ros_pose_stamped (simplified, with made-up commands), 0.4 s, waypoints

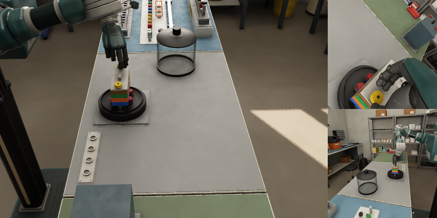R 397 23 166, 0 0 -100, 31 -95 0, 30, tips 15 25 125, 24 69 125, 6 69 125, -10 40 66, -22 39 60. Base. Camera 537 -1034 832, 1 76 -65, 100 -2 0
pose: {position: {x: 0.3973, y: 0.0235, z: 0.1664}, orientation: {x: -0.988, y: -0.156, z: -0.002, w: 0.000}}
gripper: {position: 0.0296}
thumb: {thumb_x: 0.0151, thumb_y: 0.0245, thumb_z: 0.1245}
index: {index_x: 0.0238, index_y: 0.0693, index_z: 0.1254}
middle: {middle_x: 0.0057, middle_y: 0.0690, middle_z: 0.1255}
ring: {ring_x: -0.0101, ring_y: 0.0400, ring_z: 0.0661}
little: {little_x: -0.0216, little_y: 0.0388, little_z: 0.0599}
base: {forward: 0.0000, left: 0.0000, turn_left: 0.000}

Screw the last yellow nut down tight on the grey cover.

pose: {position: {x: 0.3970, y: 0.0233, z: 0.1666}, orientation: {x: -0.810, y: -0.586, z: -0.001, w: -0.001}}
gripper: {position: 0.0303}
thumb: {thumb_x: 0.0150, thumb_y: 0.0247, thumb_z: 0.1245}
index: {index_x: 0.0238, index_y: 0.0694, index_z: 0.1253}
middle: {middle_x: 0.0057, middle_y: 0.0689, middle_z: 0.1255}
ring: {ring_x: -0.0102, ring_y: 0.0409, ring_z: 0.0659}
little: {little_x: -0.0213, little_y: 0.0387, little_z: 0.0599}
base: {forward: 0.0001, left: -0.0001, turn_left: 0.000}
